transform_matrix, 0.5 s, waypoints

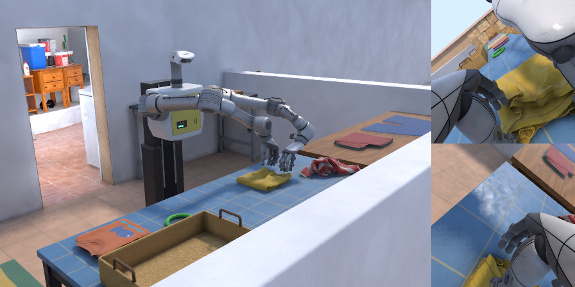R 534 200 63, 0 -25 -97, 0 97 -25, 49, tips 13 18 134, 25 83 135, 6 84 135, -11 84 132. L 669 197 63, 0 -25 -97, 0 97 -25, 49, tips 13 -18 134, 25 -83 136, 7 -84 135, -11 -84 131. Base. Camera 1877 -1523 810, -68 68 -28, 71 70 -3
right matrix: -1.000 0.000 -0.005 0.534 0.001 0.967 -0.253 0.200 0.005 -0.253 -0.967 0.063; gripper: 0.049; thumb: 0.013 0.018 0.134; index: 0.025 0.083 0.135; middle: 0.006 0.084 0.135; ring: -0.011 0.084 0.132
left matrix: -1.000 -0.002 -0.001 0.669 -0.002 0.969 -0.246 0.197 0.002 -0.246 -0.969 0.063; gripper: 0.049; thumb: 0.013 -0.018 0.134; index: 0.025 -0.083 0.136; middle: 0.007 -0.084 0.135; ring: -0.011 -0.084 0.131
base: 0.000 0.000 0.000

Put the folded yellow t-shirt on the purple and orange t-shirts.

right matrix: -1.000 0.001 0.001 0.535 0.001 0.966 -0.258 0.197 -0.001 -0.258 -0.966 0.024; gripper: 0.050; middle: 0.006 0.083 0.135
left matrix: -1.000 0.000 -0.004 0.669 0.001 0.967 -0.255 0.191 0.004 -0.255 -0.967 0.023
